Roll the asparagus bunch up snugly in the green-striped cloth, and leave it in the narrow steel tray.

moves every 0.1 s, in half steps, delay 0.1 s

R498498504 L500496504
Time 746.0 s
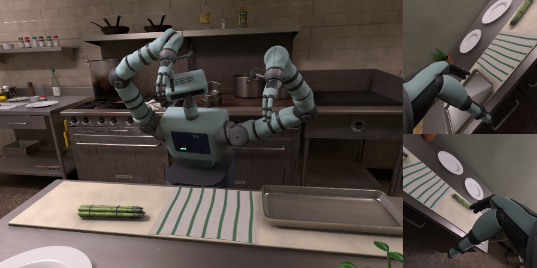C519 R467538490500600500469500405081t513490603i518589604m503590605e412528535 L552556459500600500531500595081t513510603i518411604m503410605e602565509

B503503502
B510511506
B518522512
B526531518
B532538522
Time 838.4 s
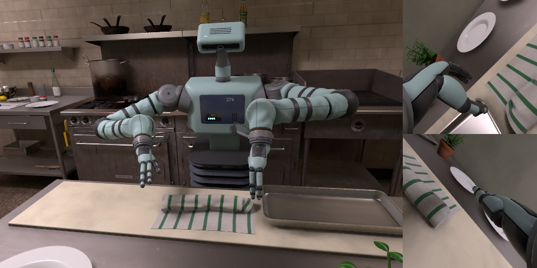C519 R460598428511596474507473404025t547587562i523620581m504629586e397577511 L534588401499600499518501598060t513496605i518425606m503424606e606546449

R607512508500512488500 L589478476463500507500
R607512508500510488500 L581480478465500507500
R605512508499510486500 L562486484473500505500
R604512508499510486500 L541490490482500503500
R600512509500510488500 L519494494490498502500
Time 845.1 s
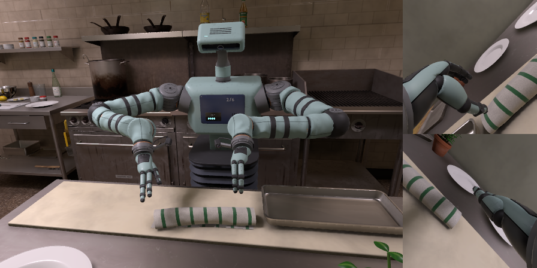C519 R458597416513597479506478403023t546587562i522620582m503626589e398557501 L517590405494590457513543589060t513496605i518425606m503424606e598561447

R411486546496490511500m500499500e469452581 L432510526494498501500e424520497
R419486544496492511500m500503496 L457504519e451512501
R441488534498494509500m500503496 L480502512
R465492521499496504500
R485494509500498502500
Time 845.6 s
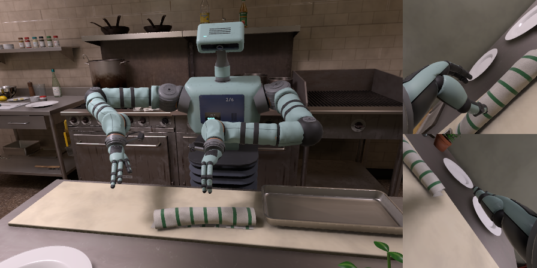C519 R434595427505597475516474405023t546587562i522620582m503626590e389546521 L500593410495588454511547588060t513496605i518425606m503424606e581566445

R496498503
R500498502
L502496502
hold
hold
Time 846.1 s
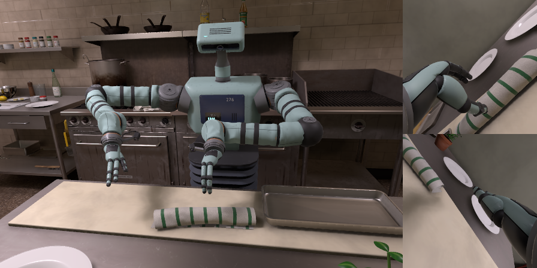C519 R432594428505597475517475405023t546587562i522620582m503626589e389544524 L500593410494588454511547588060t513496605i518425606m503424606e581566445

R506496501m500499500 L504496501
Rm500503496 L506496501
hold
R505496503
hold
Rm500499500
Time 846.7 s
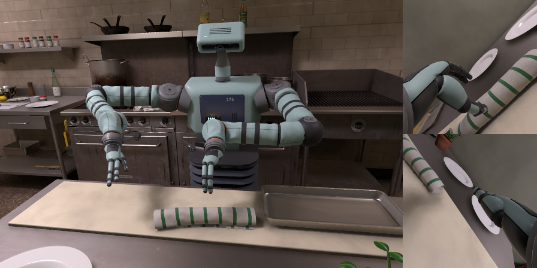C519 R432594428505597475517475405023t546587562i522620582m503626589e389544523 L501593410494588454511547588060t513496605i518425606m503424606e581566445

Rm500502497 L498506500500496500500
Rm500499500 L489520494500488500500
Rm500504495 L482530489498486500500t500499500
L486532489498490500500t500494500i500503500m500502500
L494530489t500499500i500499500m501500500
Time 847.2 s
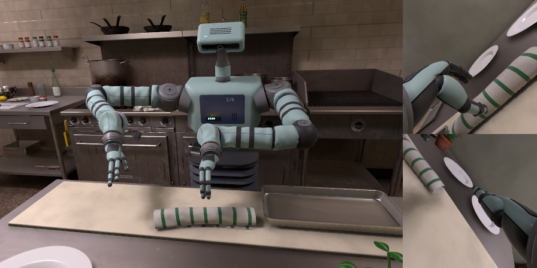C519 R432594428504597475517475405022t546587562i522620582m503624591e389544523 L499597409497588453506547588060t513496605i518425606m503424606e576569446

L500526488t500501500i500501500m500501500
L502526487i500499500e496500501
L502524487e496498499
L502518489t500495500i500503500m500505500
L501510496t500489500i500509500m500510500
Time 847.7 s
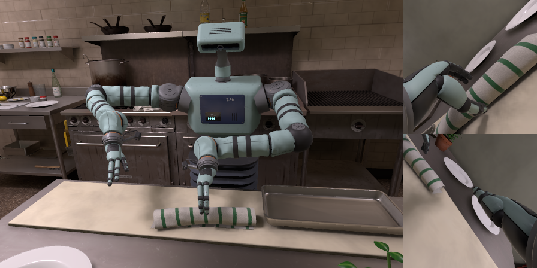C519 R433594428505597475517475405023t546587562i522620582m503626589e389544523 L497606404499588453503547588058t512496605i518425606m503425606e574571447

L502504500t500489500i500510500m500512500
L502502502t500490500i500511500m500512500
L502502502t500490500i500512500m500511500
L502502502t500491500i500506500m500506500
L502504502t500501500i500507500m500502499
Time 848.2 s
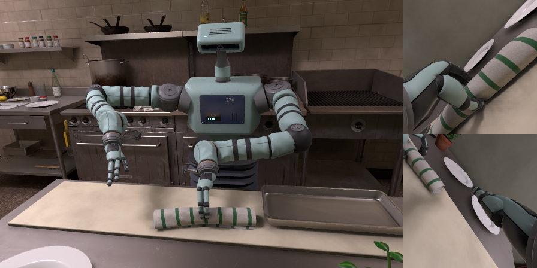C519 R432594428505597475517475405023t546587562i522620582m503626589e389544523 L497608403498588453503547588036t512485605i518437606m503437606e574572447

Lt501492498i500509498m500507498
R502498500 Lt502482496i500515497m501510497
Lt502474493i499519494m501512496
L502502502
Lm500512497
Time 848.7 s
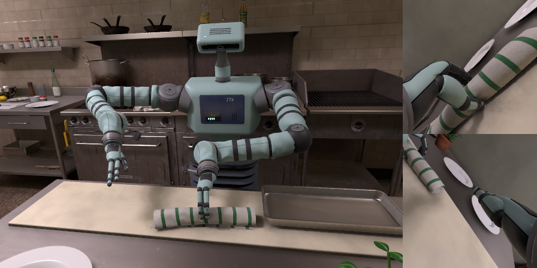C519 R432594428505597475517475405023t546587562i522620582m503626589e389545523 L497609403498588452503548588035t512486605i518438606m503438606e574572447

L502490502
L503464504
Rm500499500 L503434506i500518495e503472493
Rm500503496 L503418507e500462492
L509414506e504462491
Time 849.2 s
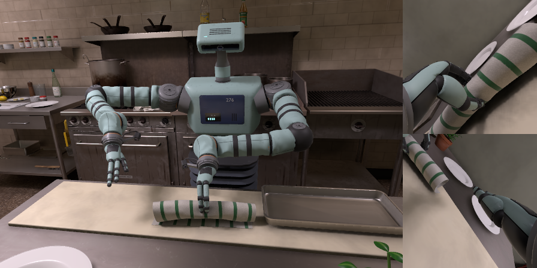C519 R432594427505597475517475405023t546587562i522620582m503626590e389544523 L497602403498588453503547588035t512486605i517440606m503440606e574569446

L521416504e517464491
L543432500e539470492
Rm500499500 L576458491500502500500e573478498
Rm500502497 L597480487500504500500e598484503
Rm500499500 L603492486500504500500e606488512
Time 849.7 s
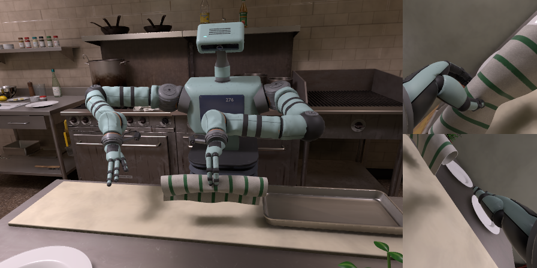C519 R432594428505597475517475405023t546587562i522620582m503626589e389544523 L506583403498588453504547588035t512487605i518440606m503440606e584561445

Rm500504495 L603498486500504500500e604490520
L603498486500504500500e604486531
L604500488500504500500e603482539
L604500488500504500500
L601500486500504500500
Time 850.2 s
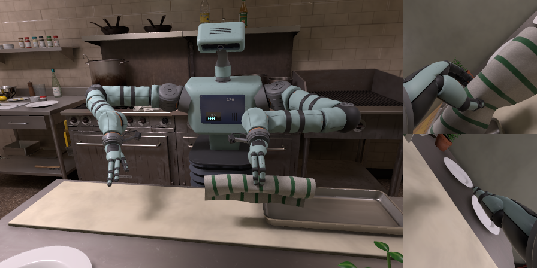C519 R432594428505597475517475405023t546587562i522620582m503626590e389544523 L535583400495588453508547588035t512487605i518440606m503439606e614556453

L601498484500504500500
L603500486502504500500
L603498486500504498500e570464566
L599498487500504498500e557462564
L595498487500504500500e547468562
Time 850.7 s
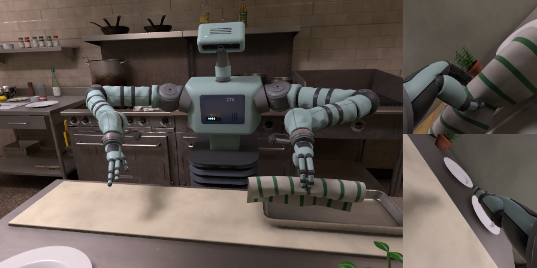C519 R433594428505597475517475405023t546587562i522620582m503626589e389545523 L564584396493588453513547587035t512487605i518440606m503439606e637549470

L582498490500504502500e535472552
L556500495
L532496496
L514496499
hold
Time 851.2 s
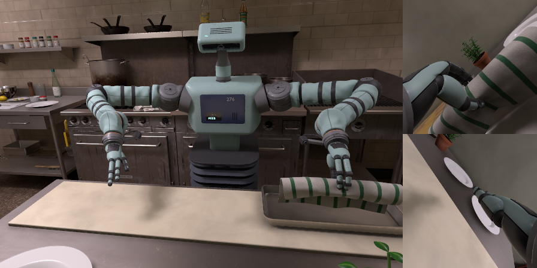C519 R433594428504597475517475405023t546587562i522620582m503626589e389544523 L583584394492588454515547587035t512487605i518440606m503439606e645542483

L498496502
hold
hold
hold
Rm500499500
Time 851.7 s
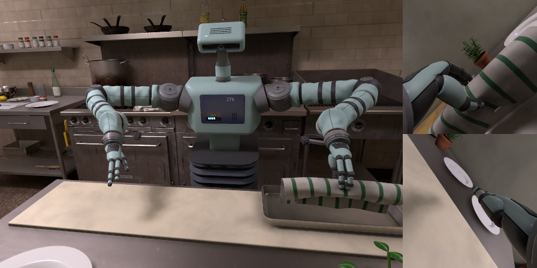C519 R433594428504597475517475405023t546587562i522620582m503626589e389544523 L583584394492588454515547587035t512487605i518440606m503439606e645542483

Rm500503496
L500496502500502500500
hold
L501496504
Rm500499500
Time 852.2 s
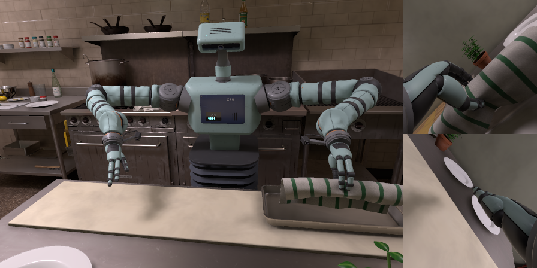C519 R433594428504597475517475405023t546587562i522620582m503626589e389544523 L583584393491588454515547587035t512487605i518440606m503439606e645542483

Rm500502497
Rm500499500
Rm500504495
hold
hold
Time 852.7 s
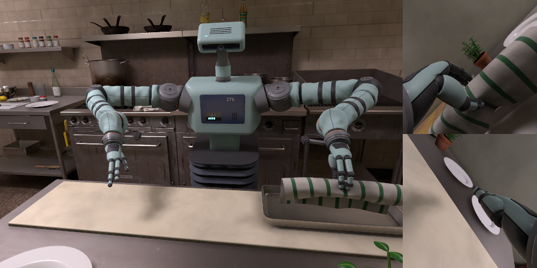C519 R433594428504597475517475405023t546587562i522620582m503624591e389544523 L583584394491588454515547587035t512487605i518440606m503439606e645542483

hold
hold
hold
hold
hold
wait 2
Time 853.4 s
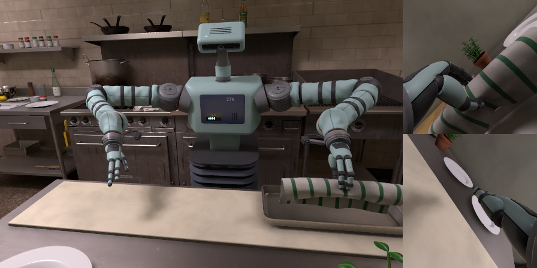C519 R433594428504597475517475405023t546587562i522620582m503626589e389544523 L583584394491588454515547587035t512487605i518440606m503439606e645542483

hold
hold
hold
hold
hold
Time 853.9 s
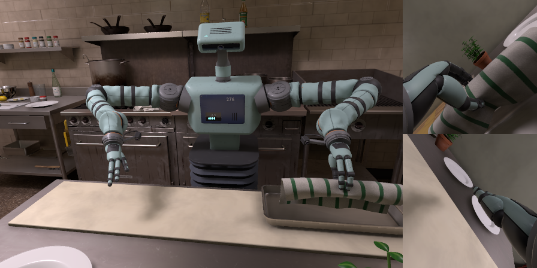C519 R433594428504597475517475405023t546587562i522620582m503626589e389544523 L583584394491588454515547587035t512487605i518440606m503439606e645542483

hold
hold
hold
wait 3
Rm500499500
Rm500503496
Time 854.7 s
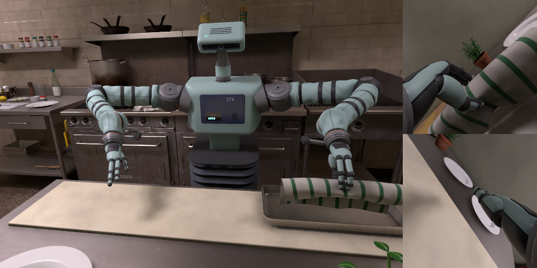C519 R433594428504597475517475405023t546587562i522620582m503626589e389544523 L583584394491588454515547587035t512487605i518440606m503439606e645542483

Rm500503496
hold
hold
hold
hold
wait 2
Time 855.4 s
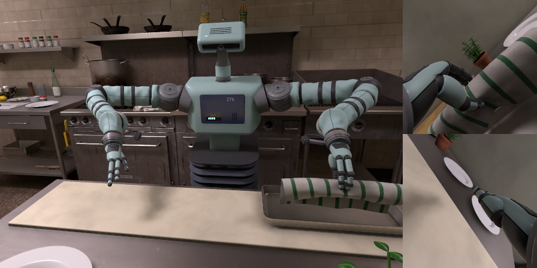C519 R433594428504597475517475405023t546587562i522620582m503626589e389544523 L583584394491588454515547587035t512487605i518440606m503439606e645542483

Rm500499500
Rm500503496
hold
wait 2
Rm500499500
Rm500502497
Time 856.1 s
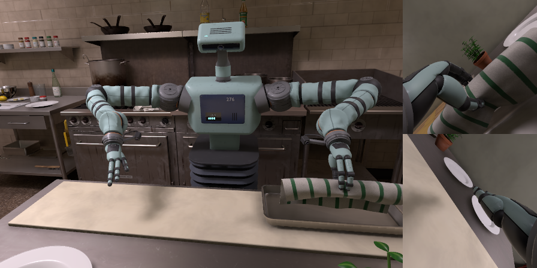C519 R433594428504597475517475405024t546587562i522620582m503626589e389544523 L583584394491588454515547587035t512487605i518440606m503439606e645542483

Rm500499500
Rm500504495
hold
hold
L501502528
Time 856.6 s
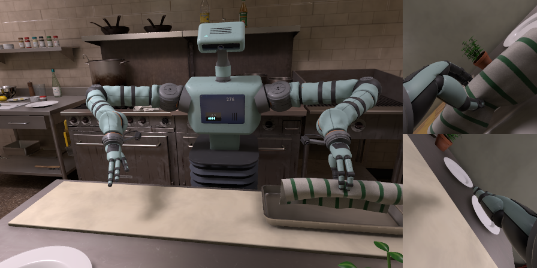C519 R433594428504597475517475405023t546587562i522620582m503624591e389544523 L583584394491588454515547587035t512487605i518440606m503439606e645542483

L504512550
L505532544
L503550528
L502556522
L505552524502500500500
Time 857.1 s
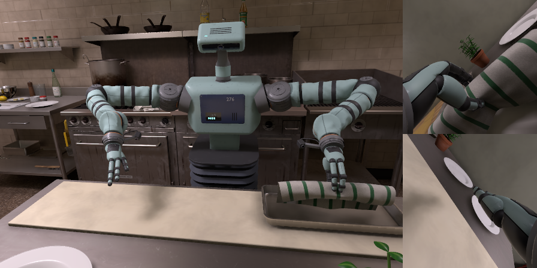C519 R433594428505597475517475405023t546587562i522620582m503626589e389544523 L583590402491588454515547587035t512487605i518440606m503439606e647543487

Rm500503496 L506542529504500499500
L507534535508500498500
L507524535516500497500
L506516531525500493500
Rm500499500 L505508527535500491500
